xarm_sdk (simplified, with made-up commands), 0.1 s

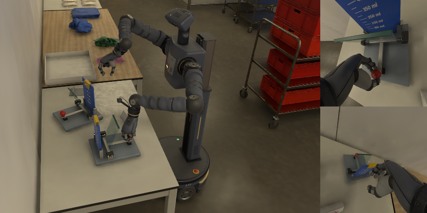R 537 50 1112, 2 -1 -100, 91 -42 2, 30, tips 15 24 124, 24 69 125, 6 69 125, -10 40 66, -21 39 60. L 476 367 881, -26 -23 -94, -71 -62 35, 26, tips 17 -26 124, 24 -68 125, 6 -66 125, -10 -43 56, -22 -41 51. Base. Camera 784 1660 1986, -29 -78 -56, -95 31 5
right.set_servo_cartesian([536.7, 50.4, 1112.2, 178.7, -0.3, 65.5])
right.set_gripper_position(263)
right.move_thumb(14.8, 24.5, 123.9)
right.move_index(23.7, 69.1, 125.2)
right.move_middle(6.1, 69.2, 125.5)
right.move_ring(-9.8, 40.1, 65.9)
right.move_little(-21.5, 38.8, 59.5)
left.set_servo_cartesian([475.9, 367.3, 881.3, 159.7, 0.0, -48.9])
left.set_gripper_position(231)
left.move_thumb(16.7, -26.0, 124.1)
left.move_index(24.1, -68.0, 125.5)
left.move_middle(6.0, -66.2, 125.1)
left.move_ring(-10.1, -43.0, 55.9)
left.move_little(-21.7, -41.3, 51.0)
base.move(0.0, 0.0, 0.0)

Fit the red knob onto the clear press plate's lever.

right.set_servo_cartesian([536.8, 50.3, 1112.6, 178.7, -0.3, 65.4])
right.set_gripper_position(264)
right.move_thumb(14.9, 24.6, 123.9)
right.move_index(23.7, 69.1, 125.1)
right.move_middle(6.0, 70.1, 125.5)
right.move_ring(-9.8, 40.1, 66.0)
right.move_little(-21.4, 38.9, 59.6)
left.set_servo_cartesian([476.0, 366.0, 880.1, 159.7, 0.0, -75.9])
left.set_gripper_position(103)
left.move_thumb(18.9, -53.8, 114.2)
left.move_index(22.0, -53.7, 121.1)
left.move_middle(5.5, -53.6, 120.4)
left.move_ring(-10.4, -42.4, 56.0)
left.move_little(-21.3, -41.3, 51.0)
